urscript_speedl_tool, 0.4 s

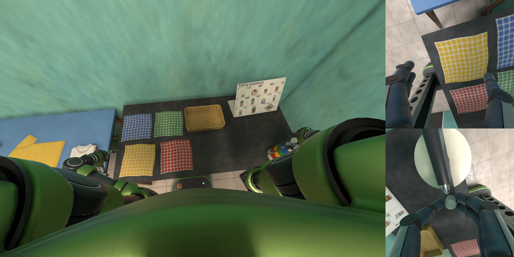R 582 737 254, 1 100 0, -14 0 -99, 20, tips 0 -19 145, 12 18 147, -12 18 147. L -497 798 153, 0 100 0, 24 0 97, 126, tips 0 75 145, 12 -74 147, -12 -74 147. Base. Camera 1027, 0 90 43, 100 0 0

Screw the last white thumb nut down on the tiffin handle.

speedl(in_tool([0.001, 0.001, 0.000, -0.01, -0.02, -0.26]), a=5) # right
rq_move(215) # right
set_thumb([0.000, 0.000, 0.000]) # right
set_index([0.000, 0.000, 0.000]) # right
set_middle([0.000, 0.000, 0.000]) # right
speedl(in_tool([0.000, 0.000, 0.000, 0.00, 0.00, 0.00]), a=5) # left
rq_move(0) # left
set_thumb([0.000, 0.000, 0.000]) # left
set_index([0.000, 0.000, 0.000]) # left
set_middle([0.000, 0.000, 0.000]) # left
set_base([0.000, 0.000, 0.000])
